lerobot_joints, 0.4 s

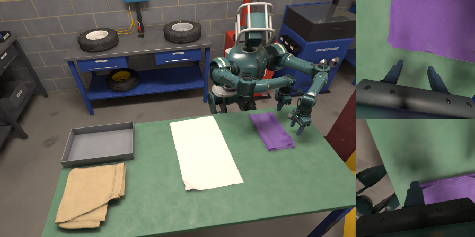R joints 106 5 -99 103 -77 78 20, 338 65 882, 0 2 -100, 97 -24 0, 0. L joints 96 13 -94 74 -85 89 -44, 520 29 879, 1 0 -100, -97 25 0, 59. Torso joints 286. Base. Camera 1102 -878 1823, -69 24 -69, 37 93 -5
{"right_j1.pos": 105.5, "right_j2.pos": 4.7, "right_j3.pos": -99.1, "right_j4.pos": 103.4, "right_j5.pos": -76.7, "right_j6.pos": 78.2, "right_j7.pos": 20.3, "right_grip.pos": 0, "left_j1.pos": 95.6, "left_j2.pos": 13.2, "left_j3.pos": -93.7, "left_j4.pos": 74.1, "left_j5.pos": -84.5, "left_j6.pos": 89.2, "left_j7.pos": -43.7, "left_grip.pos": 53, "t1.pos": 286.4, "forward.pos": 0.0, "left.pos": 0.0, "turn_left.pos": 0.0}

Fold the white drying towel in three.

{"right_j1.pos": 106.6, "right_j2.pos": 4.9, "right_j3.pos": -97.7, "right_j4.pos": 103.0, "right_j5.pos": -75.3, "right_j6.pos": 79.5, "right_j7.pos": 19.9, "right_grip.pos": 0, "left_j1.pos": 96.8, "left_j2.pos": 13.2, "left_j3.pos": -93.0, "left_j4.pos": 73.8, "left_j5.pos": -83.6, "left_j6.pos": 90.6, "left_j7.pos": -44.1, "left_grip.pos": 53, "t1.pos": 286.3, "forward.pos": -0.1, "left.pos": -0.2, "turn_left.pos": 0.0}
